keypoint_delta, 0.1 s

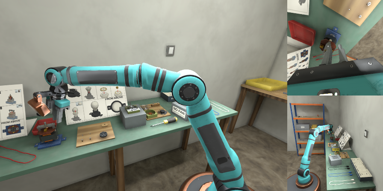R -423 373 564, -24 97 -4, 86 19 -48, 20. Camera 521, 1 39 92, 100 -2 0

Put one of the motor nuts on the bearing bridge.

R541543496516507485526504531
